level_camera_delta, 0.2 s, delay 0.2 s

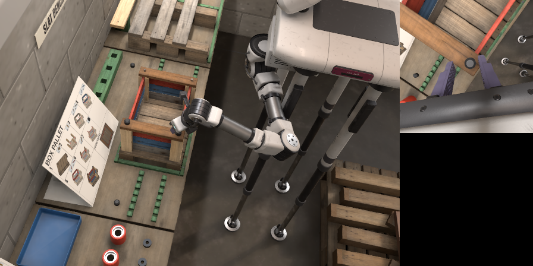R 77 1304 946, -24 91 33, 81 0 59, 40. Base. Camera 1583, 10 81 58, 99 -12 0

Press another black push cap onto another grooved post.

R450503451498477498500 B500500500
